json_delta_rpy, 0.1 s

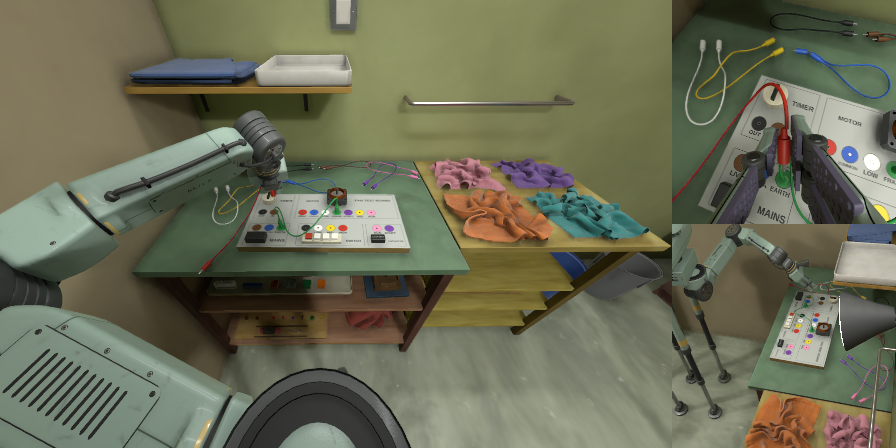R 795 67 156, 61 9 -79, 14 -99 0, 13. Base. Camera 237 -15 512, 72 -13 -69, -18 -98 0

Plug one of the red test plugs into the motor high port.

{"arm": {"position": {"x": 10.8, "y": -18.6, "z": -11.7}, "rotation": {"roll": 0.1, "pitch": -2.9, "yaw": -1.1}, "grip": 0.10}}
